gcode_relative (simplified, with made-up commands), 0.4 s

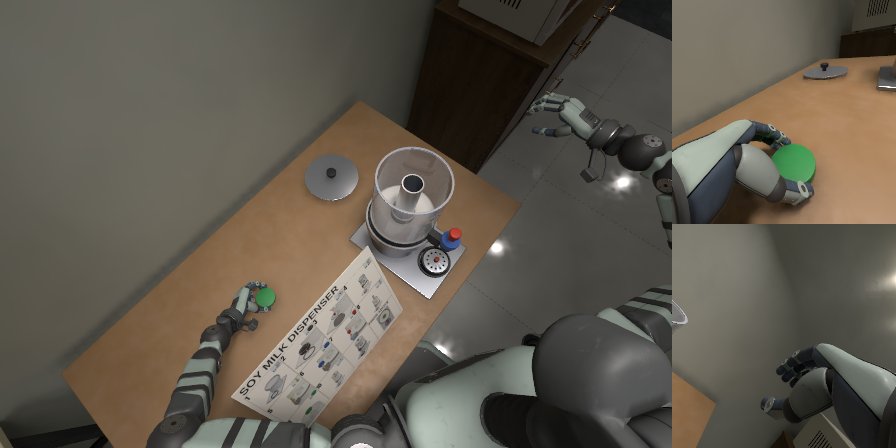R 519 -395 408, 64 33 -70, 66 23 71, 32, tips 12 16 104, 18 62 105, 4 61 105, -10 62 102. L 470 333 22, -2 -62 -78, -100 4 -1, 52, tips 13 -5 105, 20 -69 105, 5 -70 106, -8 -34 55. Base. Camera 183 192 1030, 39 -12 -91, -36 -93 -3

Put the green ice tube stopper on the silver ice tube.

T1 G91 G1 X0.0 Y0.0 Z0.0 A0.0 B0.0 C0.0 S32.6
T2 G91 G1 X0.9 Y-1.1 Z24.3 A0.0 B0.0 C0.0 S34.9
T2 M100 (thumb) 0.4 -10.4 -1.9
T2 M100 (index) -1.0 6.8 -0.9
T2 M100 (middle) 0.0 5.9 -1.1
T2 M100 (ring) 0.0 -0.1 -3.3
